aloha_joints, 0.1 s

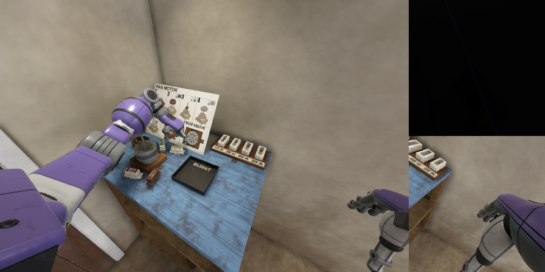R joints 90 55 -50 141 -127 102 -111, 434 -162 983, 0 0 -100, 100 0 0, 96, tips 15 -12 123, 21 106 124, 4 106 125, -13 107 122. L joints 83 48 -16 50 79 -99 -79, 551 432 898, 0 0 -100, -39 92 0, 48, tips 15 -4 124, 15 -90 125, 6 -43 74, -10 -40 66. Torso joints 389. Base. Head 31 35. Camera 175 46 1287, 70 43 -57, 52 -85 0
[1.443, 0.837, -0.286, 0.880, 1.387, -1.729, -1.375, 0.50, 0.015, -0.004, 0.124, 0.015, -0.090, 0.125, 0.006, -0.043, 0.074, -0.010, -0.040, 0.066, 1.566, 0.955, -0.874, 2.454, -2.209, 1.778, -1.941, 1.00, 0.015, -0.012, 0.123, 0.021, 0.106, 0.124, 0.004, 0.106, 0.125, -0.013, 0.107, 0.122, 0.389, 0.000, 0.000, 0.000, 0.547, 0.603]

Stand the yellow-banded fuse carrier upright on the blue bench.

[1.422, 0.837, -0.284, 0.884, 1.395, -1.731, -1.402, 0.50, 0.015, -0.004, 0.124, 0.015, -0.090, 0.125, 0.006, -0.043, 0.075, -0.010, -0.040, 0.065, 1.566, 0.955, -0.874, 2.454, -2.209, 1.779, -1.941, 1.00, 0.015, -0.012, 0.123, 0.021, 0.106, 0.124, 0.004, 0.106, 0.125, -0.013, 0.107, 0.122, 0.389, 0.000, 0.000, 0.000, 0.546, 0.604]
